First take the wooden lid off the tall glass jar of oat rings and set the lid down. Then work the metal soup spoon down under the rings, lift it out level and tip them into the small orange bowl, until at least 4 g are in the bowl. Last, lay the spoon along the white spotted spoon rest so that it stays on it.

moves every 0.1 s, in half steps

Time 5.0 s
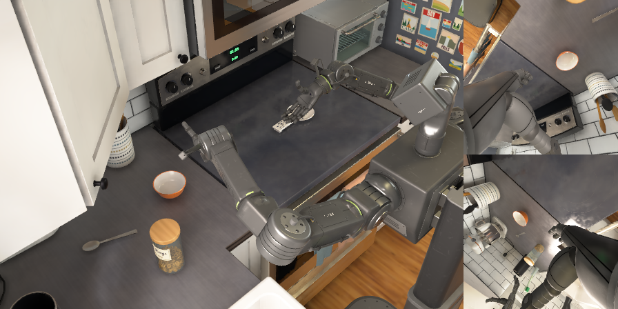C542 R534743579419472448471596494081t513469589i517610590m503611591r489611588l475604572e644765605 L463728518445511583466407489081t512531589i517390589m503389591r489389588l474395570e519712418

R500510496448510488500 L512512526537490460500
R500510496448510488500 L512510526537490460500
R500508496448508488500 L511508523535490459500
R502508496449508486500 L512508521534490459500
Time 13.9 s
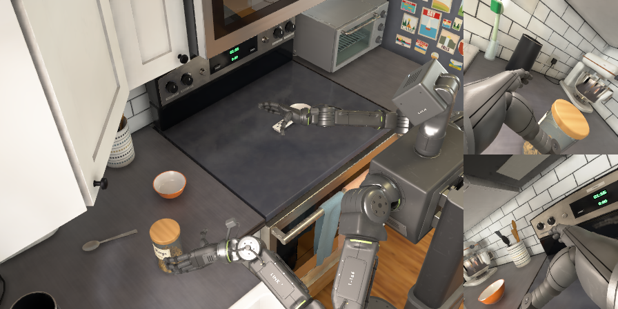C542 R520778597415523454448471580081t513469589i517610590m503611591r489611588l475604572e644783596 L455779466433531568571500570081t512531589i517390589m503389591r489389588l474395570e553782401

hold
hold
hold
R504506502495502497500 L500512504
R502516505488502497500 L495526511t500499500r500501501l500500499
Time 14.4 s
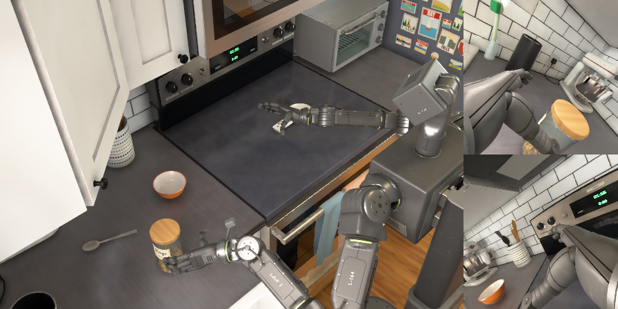C542 R520778597415523454448471581081t513469589i517610590m503611591r489611588l475604572e644783596 L454779466433531568571500570081t512531589i517390589m503389591r489389588l474395570e553782401

R500530509478504494500 L486550520i500501501m500501501
R497540510472506493500 L478568527t500499501i500500501m500501500l501500500e485532531
R497546512467508490500 L473578532t500496503i500502502m500502501l500499499e482536538
R498546513467508490500e494506495 L470578534t500499502m500502502r500502502l500500501e478538540
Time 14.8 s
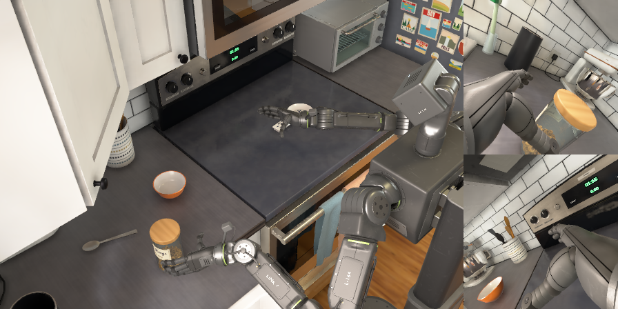C542 R520783598414521453450483585081t513469589i517610590m503611591r489611588l475604572e643785594 L451788470433531568571500570081t513530590i517390590m503390591r489390589l475396572e551786405

R499540511469508491500e495502497 L473566533t500497502i500503502m500501501e478534540
R500534509475506492500e496500500 L473552532t500491506i500506504m500503502r500504503l501502503
L474538530t500498502i500503503m500503503
L474530530t500497502i500503502m500502501r500504503l501503503
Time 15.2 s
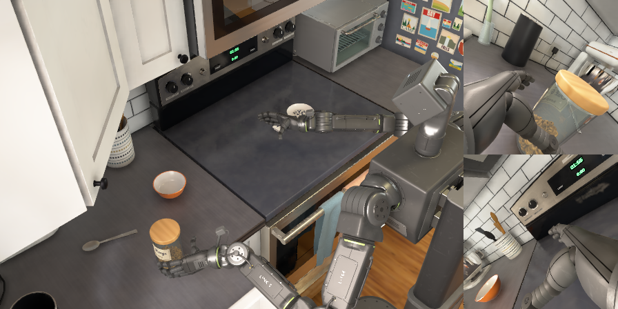C542 R519789600413518453452498588081t513469589i517610590m503611591r489611588l475604572e643785594 L446797475433531568571500570081t513524595i517396594m503393594r489394592l475398574e548791411

L473526532t500504498i500501501m500501501
L474522530t500500501i500503502m500504503r500503502l500501501
L478520527t500499501
L483514521t500496502i500503502m500501501l500499499
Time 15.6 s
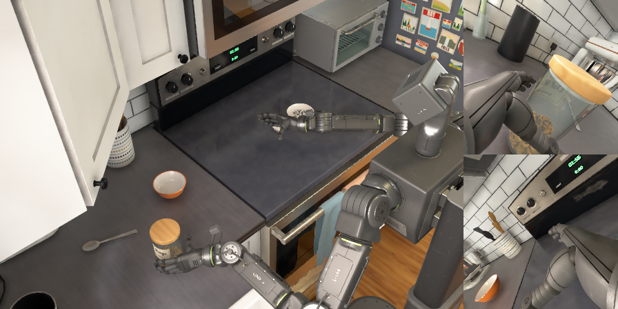C542 R519789600413518453452500588081t513469589i517610590m503611591r489611588l475604572e642785594 L442801479433531568571500570081t513525595i517398596m503397597r489397594l476402578e544794417

L489508513t500499500i500501500m500501501
Lt500495503i500503502m500502501
L501500503t500487506i500508503m500505502
Lt500502499i501500500m500502501r500502501l500502502
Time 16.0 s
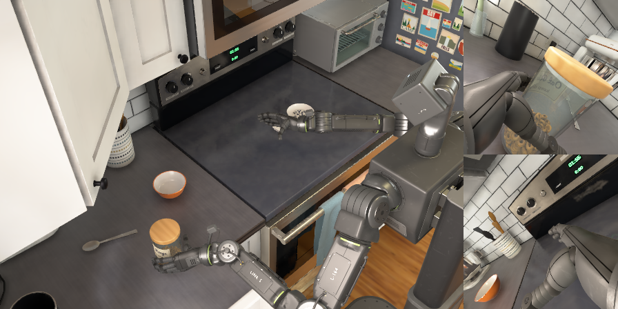C542 R519789600413518453452500588081t513469589i517610590m503611591r489611588l475604572e642785594 L440803481433531568571500570081t513519598i517402598m503399598r489397594l476402578e543795419

Lt500501500i501503503m500506504r500507505l500507506
Lt500497503i500506505m500510507r500511507l500511508
Lt500492505i500510506m500511506r500511506l500510507
Lt500491505i500513505m500512504r500512504l500509506
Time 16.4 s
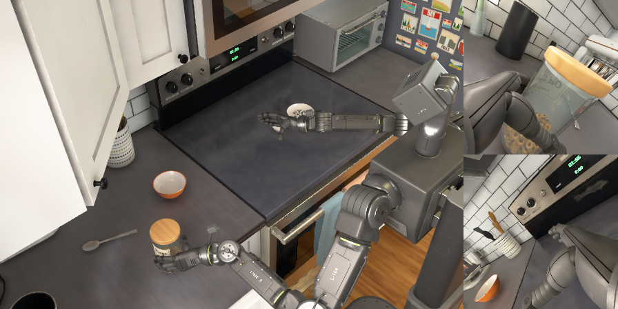C542 R519789600413518453452500588081t513469589i517610590m503611591r489611588l475604572e642785594 L440803481433531568571500570081t513515601i518408603m503408604r490407601l476412585e543795419

Lt500491503i500505502m500512501r500511502l500507504
Lt500493502i500498499m500512500r500511501l500507503
Lt500491503i500502501m500501500r500503500l500501500
Lt501479504i499512503m500503500r500502500
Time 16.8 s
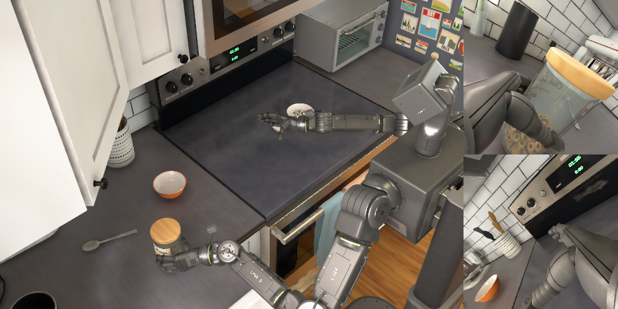C542 R519789600413518453452500588081t513469589i517610590m503611591r489611588l475604572e642785594 L440803481433531568571500570081t512510603i518411604m503417605r490417602l477420590e543795419

Lt501465503i499517504m500507500r500504500
Lt501464502i499518504m500510500r500506501l500499500
Lt501463501i500520504m500514500r500507501l500501501
Lt500465501i500522504l500503502
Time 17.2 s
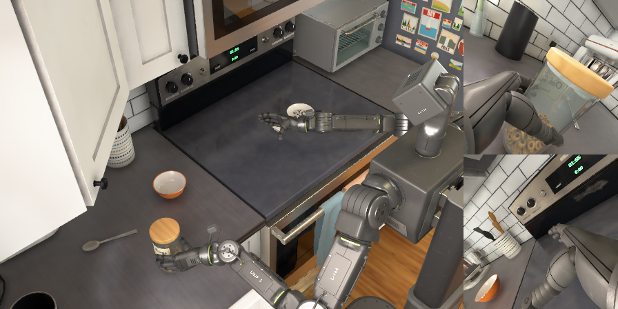C542 R519789600413518453452500588081t513469589i517610590m503611591r489611588l475604572e642785594 L440803481433531568571500570079t513505605i517411604m503417605r489417602l476418589e543795419

hold
hold
L503488499e492488494
L502474501e487482489
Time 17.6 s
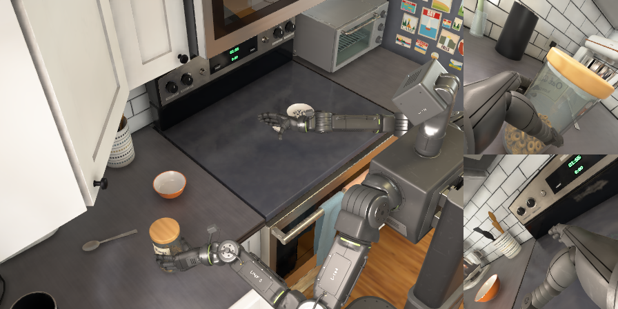C542 R519789600413518453452500588081t513469589i517610590m503611591r489611588l475604572e642785594 L440802481433531568571500570078t513506605i518413605m503417605r489417602l476421590e543795419

L504456502e482476487
R504500500 L509444509500502500500e478474487
L520446532500510500500e478476489
L532454558499520502500t500467500i500517502m501514499r501507501e477478493
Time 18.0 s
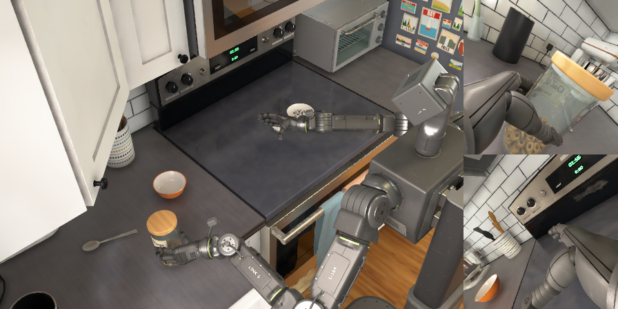C542 R519790600413518453452500588081t513469589i517610590m503611591r489611588l475604572e643785594 L441796482434531569572500569076t512504605i517415606m503417606r489417602l476421590e540792416

L545470586499530502500e477484502
L554482604500536500500e474488507
L560490614500540500500e473492514
L564494620500542500500e469492518
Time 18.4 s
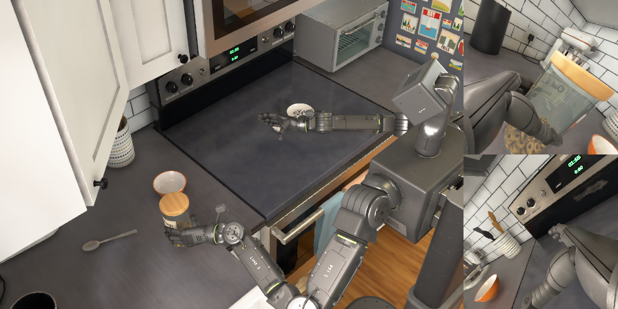C542 R519790600413518453452500588081t513469589i517610590m503611591r489611588l475604572e643785594 L449793499448531580584500554076t512505605i517416606m503417605r489417602l476421590e537790417

L563494622502542501500e465494525
L565496623500542500500e463494531
L565494623500542500500e460494536
L565496623500542500500e457496542
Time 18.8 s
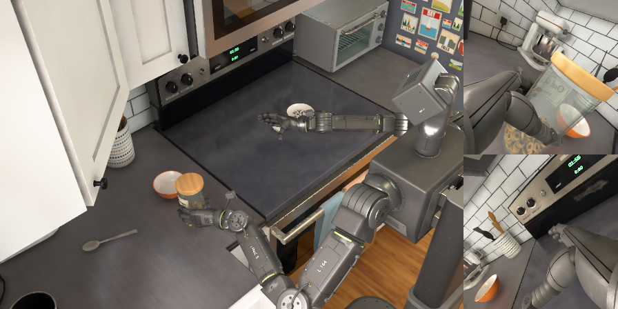C542 R519790600413518453452500588081t513469589i517610590m503611591r489611588l475604572e643785594 L458793518466531589593500536076t512505605i517416606m503417605r489417602l476421590e531789422

L565496623500544500500i500515503e457498548
L564496625500544500500e456498554
L564496625500544500500e457498561
L564494625500542500500e457496566
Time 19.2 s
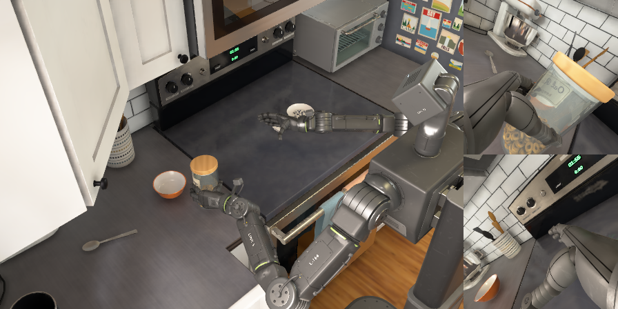C542 R519790600413518453452500588081t513469589i517610590m503611591r489611588l475604572e643785594 L468793538487531594599500514076t511505605i518415606m503417606r489417602l476421590e525789429

L564494625502542501500e459496571
R503498499 L564494625502542501500
L564496625500542500500t502467501
L564494625499542502500
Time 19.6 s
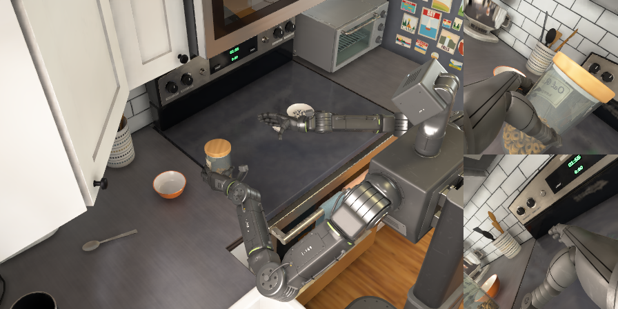C542 R519790600413518453452500588081t513469589i517610590m503611591r489611588l475604572e643785594 L478792557507531595600500493077t511505605i518415606m503417606r489417602l476421590e519789441

L564494625499544502500
L563494626500544500500
L562496624500542500500
L557502615500540500500e464462596
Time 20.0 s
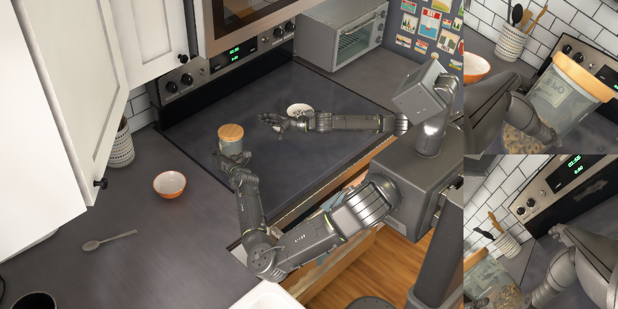C542 R519790600413518453452500588081t513469589i517610590m503611591r489611588l475604572e643785594 L486793574526531592596500473077t512505605i518415606m503417606r489418602l476421590e514787455

L546516589502530501500e477472580
L531532560501520503500
L518542531
L509544513500504500500
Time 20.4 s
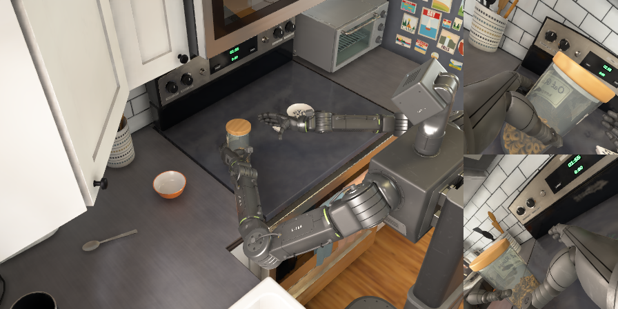C542 R519790600413518453452500588081t513469589i517610590m503611591r489611588l475604572e643785594 L492797586538531587592500460077t512505605i518415606m503418606r489418602l476421590e511784464

L506536505
L504526502
hold
L503506499
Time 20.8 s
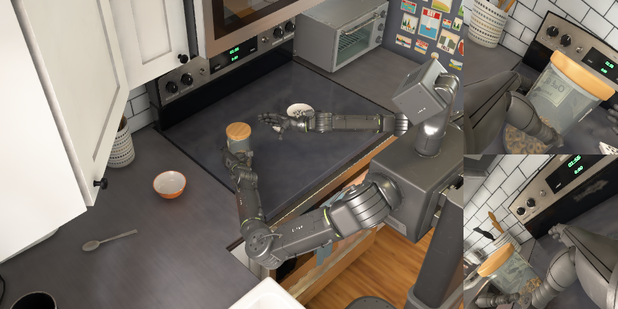C542 R519790600413518453452500588081t513469589i517610590m503611591r489611588l475604572e643785594 L492801586538530587592500460077t513505605i518415606m504418606r490418603l476421590e513786465

hold
hold
hold
L503498499500500500500
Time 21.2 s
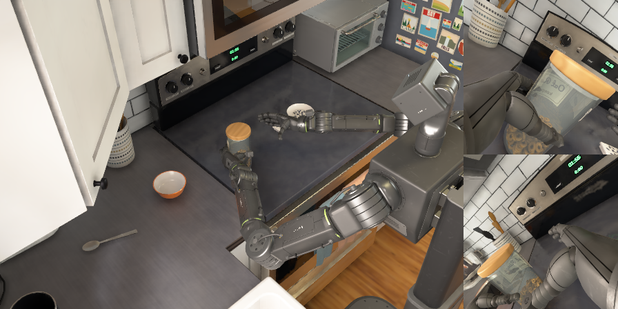C542 R519790600413518453452500588081t513469589i517610590m503611591r489611588l475604572e643785594 L492801586538530587592500460077t513505605i518415606m504418606r490418603l476421590e513786466

hold
hold
Lt500468501i499515503m500513500
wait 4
Lt500478502i500511502m500510500r500504501
Lt500494501i500503501m500503500r500501500
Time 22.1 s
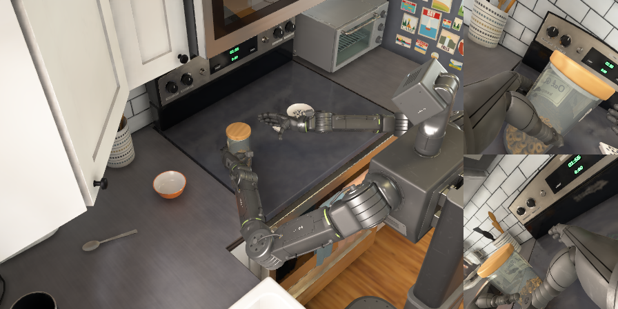C542 R519790600413518453452500588081t513469589i517610590m503611591r489611588l475604572e643785594 L492801586538530587592500460077t513506605i518414605m504418606r490418603l476421590e513787465

Lt500501500i500499500m500499500r500499500l500499500
Lm500498500r500498500l500499499
Lt501500500i500498499m500497500r500497500l500498499
Lt501500500i500497499m500497500r500497500l500497499
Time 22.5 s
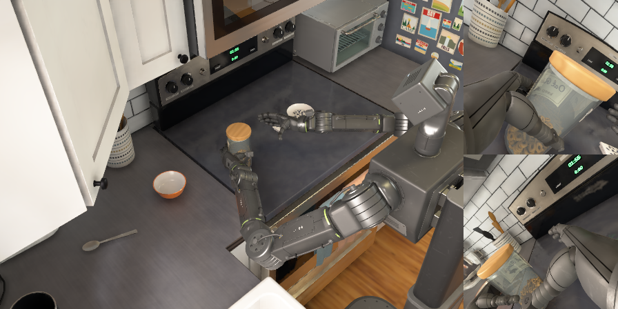C542 R519790600413518453452500588081t513469589i517610590m503611591r489611588l475604572e643785594 L492801586538530587592500460081t512509604i518413605m504416606r490416603l477421590e513787465

Lt501504498i500493496m500493498r500492498l500495497
Lt500512494i500489493m500488495r500488495l499485490
Lt500515491i500483489m500485491r500485493l499482487
Lt499513492m500488492l499486490
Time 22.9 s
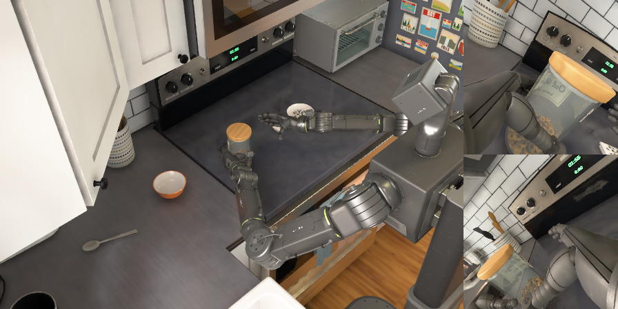C542 R519790600413518453452500588081t513469589i517610590m503611591r489611588l475604572e643785594 L492801586538530587592500460081t513516600i518406602m504406603r490407600l476411584e513786465

Li500493495m500492494r500491494l500493494
Ll500497497
L500498496m500498499l500498498
L496496485
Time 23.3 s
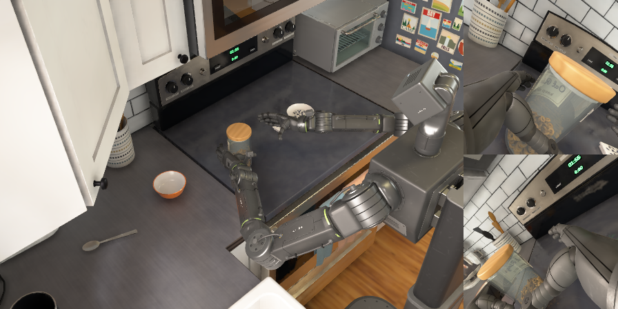C542 R519790600413518453452500588081t513469589i517610590m503611591r489611588l475604572e643785594 L492801586538530587592500460081t512526594i518396594m504396596r490396593l476400575e513786465

L488492470i500499500m500499500r500499499l500499499
L479484447l500499499
L472476431497500501500
L470466425496502503500
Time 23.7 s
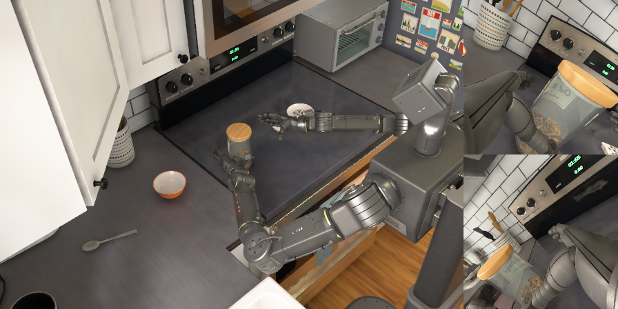C542 R519790600413518453452500588081t513469589i517610590m503611591r489611588l475604572e643785594 L489800580538531587592500460081t512526594i518395594m504395596r490395592l475399574e511784460

L473456431495504506500
L480440450489510514500
L489426468480516523500
L494414481473520532500
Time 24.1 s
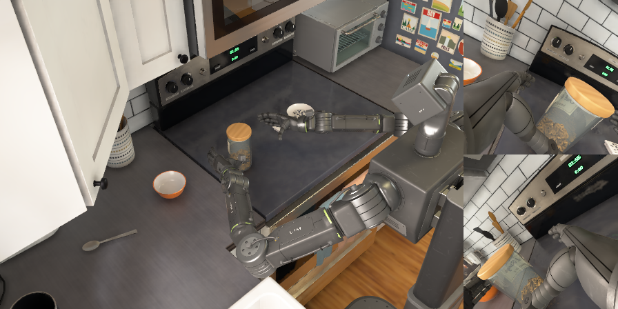C542 R519790600413518453452499588081t513469589i517610590m503611591r489611588l475604572e643785594 L486792572539537584590504457081t512526594i518395594m504395596r490395592l475398574e505772452

L496408489469522536500i500501500
L499404493468522538500
L503406499468522538500
L508414506468522538500e483412525
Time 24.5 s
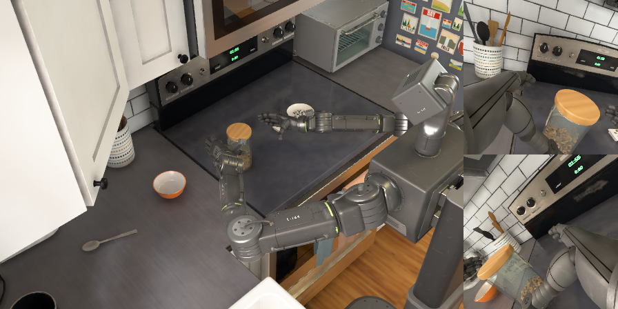C542 R519790600413518453452500588081t513469589i517610590m503611591r489611588l475604572e643785594 L485779570539557572583512446081t512526594i518396594m504395596r490395592l475398574e500754452

L514426516468524538500r500501501l500501501
L516444521468524538500
L516460521468524538500
L516474521468522538500
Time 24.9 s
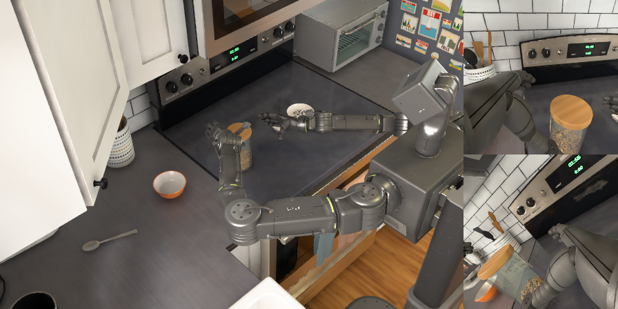C542 R519790600413518453452500588081t513469589i517610590m503611591r489611588l475604572e643785594 L486770573534575557573517434081t512526594i518396594m504395596r490395593l475399575e498744457

L518482522468522538500t501499500m500501500
L517486524468522538500i500501501
L520488528468522538500t500499501
L521490530468522538500
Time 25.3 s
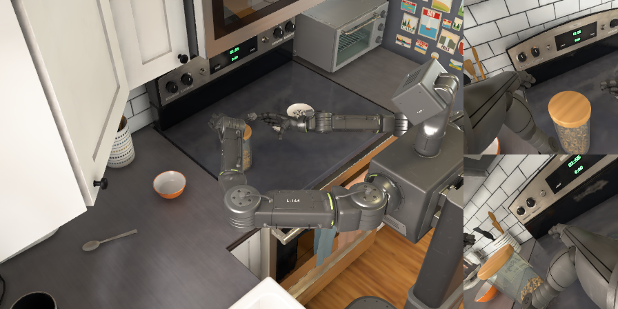C542 R519790600413518453452500588081t513469589i517610590m503611591r489611588l475604572e643785594 L488768576523589539561518423081t513525594i518396595m504396596r490396593l475399575e498740465

L521494530468522538500m500500501
L522496533468522538500t500499500i500502501m500501500
L522498533470522539500t500493504i500505503m500503502
L522498533470522539500t501500500i500499500m500500501e516468572
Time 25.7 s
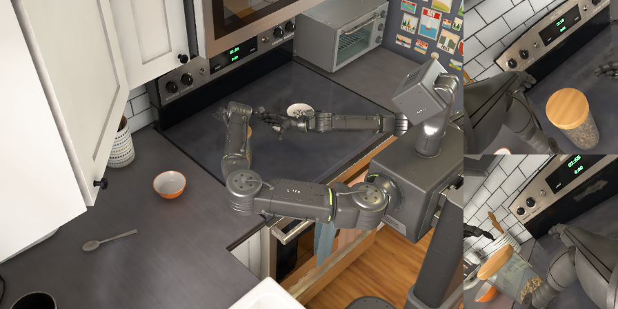C542 R519790600413518453452500588081t513469589i517610590m503611591r489611588l475604572e643785594 L490768580509597522548515414081t512523596i518399596m504397596r490396593l475399575e499736475

L524498532469522541500t500501499i500499499m500499499r500501501l500501501e519466574
L524498532467522540500t500503498m500499500e523468571
L523498531468522538500e526470570
L520500528473518532500
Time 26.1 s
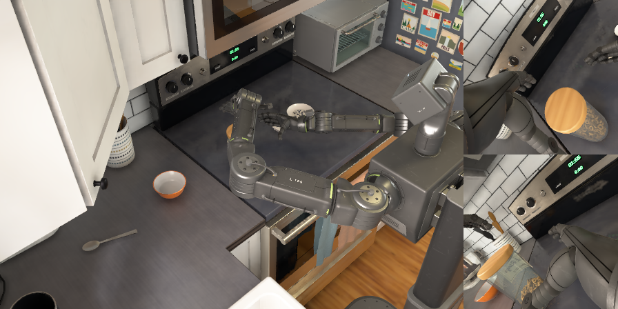C542 R519790600413518453452500588081t513469589i517610590m503611591r489611588l475604572e643785594 L493769585490599505535508407081t513524595i518398596m504396597r490396594l475400576e502731485

L516498521481514526500
L510500512488508516500
hold
hold
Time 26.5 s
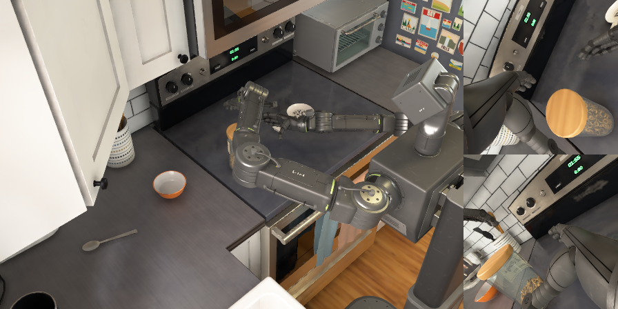C542 R519790600413518453452500588081t513469589i517610590m503611591r489611588l475604572e643785594 L494769587479598497529503404081t512524595i518398595m504396597r490396594l475400576e504728491

hold
hold
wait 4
R492506494 L504512497t500499501i500501501m500501501r500501501l501501501
R481514489t500500501i500499501r500499501l500501499 L505524498t500495503m500503501r500502502l501502502
